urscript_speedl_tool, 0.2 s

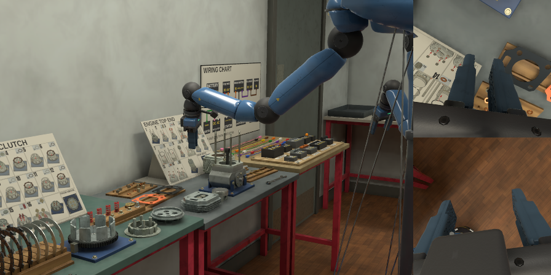R 779 353 2342, -4 86 52, 92 -17 35, 70. L -55 378 2083, 1 98 22, -24 22 -94, 20. Base. Camera 1349, 0 17 99, 100 0 0

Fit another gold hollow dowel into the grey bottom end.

speedl(in_tool([0.000, 0.000, 0.000, 0.00, 0.00, 0.00]), a=5) # right
rq_move(65) # right
speedl(in_tool([-0.002, 0.072, 0.081, 0.45, 0.10, -1.28]), a=5) # left
rq_move(201) # left
set_base([0.000, 0.000, 0.00])
